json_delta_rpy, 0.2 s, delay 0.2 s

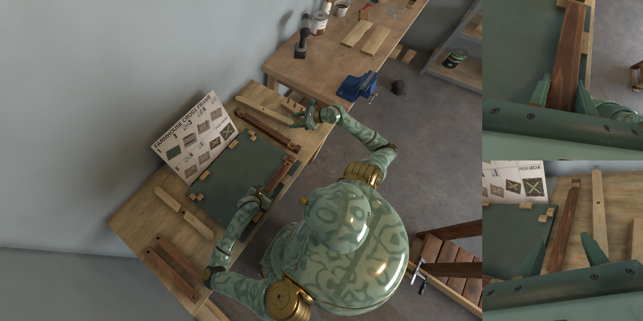R 451 -441 1001, 78 26 -57, 33 -95 1, 60. L 354 -91 892, -1 -73 -69, -100 1 1, 38. Base. Camera 205 227 1912, 31 -32 -89, -79 -62 -5

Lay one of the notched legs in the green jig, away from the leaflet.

{"left": {"position": {"x": 0.3, "y": 0.5, "z": -3.6}, "rotation": {"roll": 0.6, "pitch": 0.1, "yaw": -0.1}, "grip": 0.00}}
